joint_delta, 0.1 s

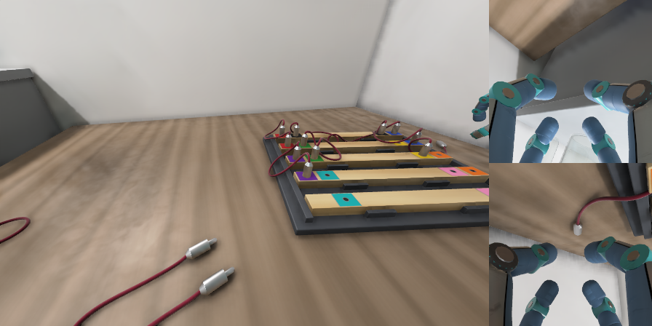R joints 58 99 -76 126 36 -58 51, 463 -497 86, 62 -32 -71, 78 38 50, 34, tips 0 -24 123, 24 0 123, 0 23 123, -24 0 123. L joints 124 101 -120 123 -107 64 -117, 464 459 212, 52 23 -82, -81 -16 -56, 34, tips 0 24 123, 24 0 123, 0 -24 123, -24 0 123. Torso joints 367. Base. Head -3 32. Camera 167 -5 200, 85 -4 -52, -5 -100 0

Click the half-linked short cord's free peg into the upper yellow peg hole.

R504469500447507518467499t500500500i500500500m500500500r500500499 L500500500500500500500501t500500500i500500500m500500500r499500501 B500500500
